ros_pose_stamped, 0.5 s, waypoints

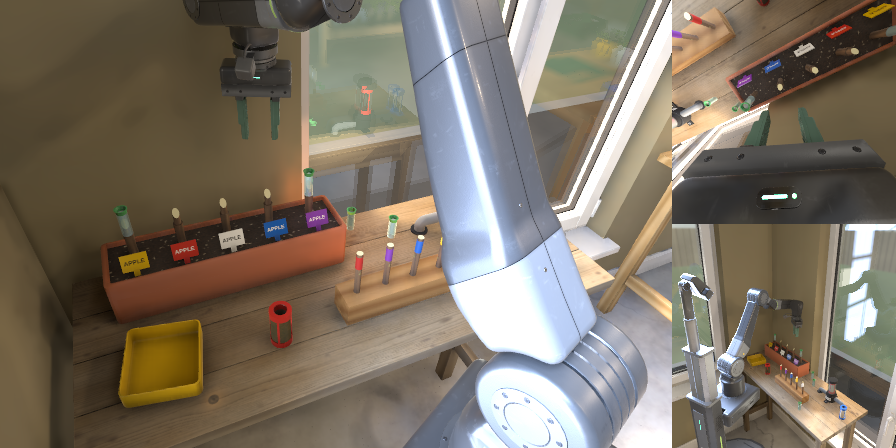R 649 -121 290, 0 1 -100, 69 72 1, 40. Base. Camera 65 338 684, 51 -59 -63, -73 -68 4
pose: {position: {x: 0.6486, y: -0.1214, z: 0.2903}, orientation: {x: 0.374, y: 0.928, z: 0.005, w: 0.001}}
gripper: {position: 0.0403}
base: {forward: 0.0000, left: 0.0000, turn_left: 0.000}

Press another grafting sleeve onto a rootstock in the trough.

pose: {position: {x: 0.5917, y: -0.2755, z: 0.1686}, orientation: {x: 0.466, y: 0.885, z: 0.002, w: -0.001}}
base: {forward: -0.0002, left: 0.0000, turn_left: 0.000}
